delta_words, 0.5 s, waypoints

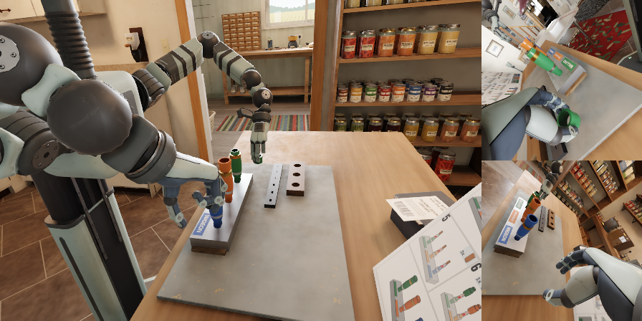R -83 243 319, 0 100 0, 74 0 67, 39, tips 13 13 104, 20 65 105, 6 65 105, -8 33 56. L 26 404 819, 0 100 0, 19 0 98, 27, tips 12 -19 104, 20 -58 106, 5 -59 106, -9 -35 49. Base. Camera 460, -3 45 89, 100 8 0

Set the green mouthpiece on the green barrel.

R right 0 open 1t499499500i500500500m500500500r500500500 L left 15 up 112 near 34 tipaway 2 ccw 1 tipleft 9 close 14t501490498i499506499m500505499r500499499 B500500500
